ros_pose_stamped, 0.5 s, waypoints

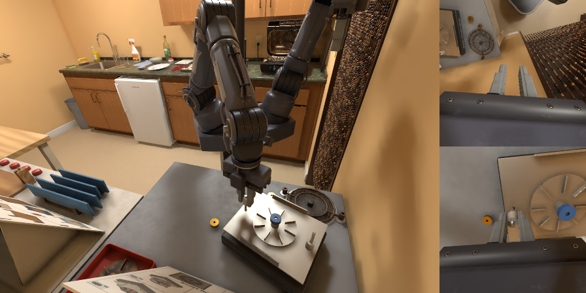R 535 -159 116, 0 0 -100, 79 61 1, 17. L 362 160 442, 0 0 -100, -61 79 0, 20. Base. Camera 884 -286 539, -82 15 -56, 22 97 -6
right_pose: {position: {x: 0.5353, y: -0.1594, z: 0.1161}, orientation: {x: 0.440, y: 0.898, z: 0.003, w: 0.001}}
right_gripper: {position: 0.0168}
left_pose: {position: {x: 0.3620, y: 0.1596, z: 0.4423}, orientation: {x: -0.323, y: 0.946, z: 0.001, w: 0.003}}
left_gripper: {position: 0.0196}
base: {forward: 0.0000, left: 0.0000, turn_left: 0.000}

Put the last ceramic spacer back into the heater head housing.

right_pose: {position: {x: 0.5351, y: -0.1592, z: 0.0855}, orientation: {x: 0.440, y: 0.898, z: 0.000, w: 0.003}}
right_gripper: {position: 0.0000}
left_pose: {position: {x: 0.3624, y: 0.1599, z: 0.4421}, orientation: {x: -0.321, y: 0.947, z: 0.002, w: -0.001}}
